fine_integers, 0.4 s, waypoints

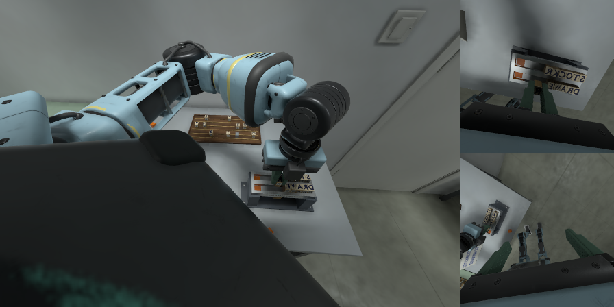R 402 -158 394, 0 0 -100, 0 -100 0, 110. L 394 125 132, 0 1 -100, 72 -70 -1, 14. Base. Head 50 51. Camera 172 57 479, 41 48 -78, 76 -65 0
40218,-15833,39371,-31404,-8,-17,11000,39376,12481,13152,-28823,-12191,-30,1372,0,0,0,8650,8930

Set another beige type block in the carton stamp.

40214,-15783,39390,-31401,-8,-22,11000,39330,12315,11475,-28842,-12258,-11,0,-7,8,1,8631,8916
